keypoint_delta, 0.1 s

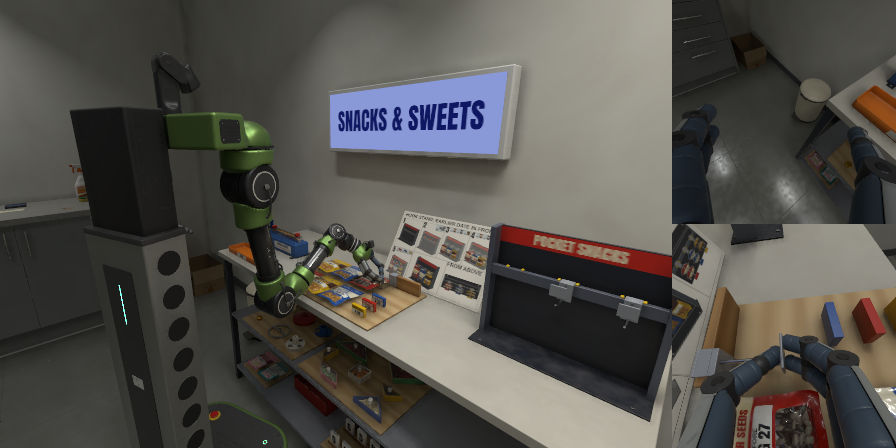R 158 521 1128, 51 66 -55, -74 2 -67, 0, tips 0 -8 144, 12 5 146, -12 6 146. L -752 431 1456, -3 57 82, 100 0 4, 126, tips 0 75 145, 12 -74 147, -12 -74 147. Base. Camera 591, 0 26 96, 100 1 0

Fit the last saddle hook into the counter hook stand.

R500492500t500526485i500480489m500481490 L500500500 B500500500
